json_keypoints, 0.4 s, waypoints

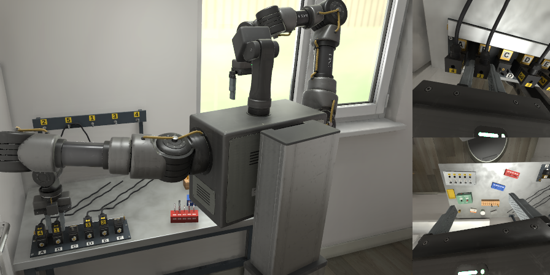R 285 -138 477, 0 0 -100, 0 100 0, 110. L 424 517 64, 0 0 -100, -21 -98 0, 28. Base. Camera -702 637 806, 79 -49 -37, -52 -85 2
{"right": {"points": [284.9, -138.0, 597.0, 284.9, -202.7, 476.9, 285.0, -72.7, 477.1]}, "left": {"points": [423.3, 517.4, 184.2, 418.5, 494.2, 64.1, 428.7, 540.8, 64.2]}, "base": [0.0, 0.0, 0.000]}

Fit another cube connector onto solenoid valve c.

{"right": {"points": [284.7, -138.2, 597.0, 284.7, -202.9, 476.9, 284.8, -72.9, 477.2]}, "left": {"points": [423.2, 517.9, 191.4, 421.5, 507.9, 71.4, 425.8, 527.6, 71.4]}}
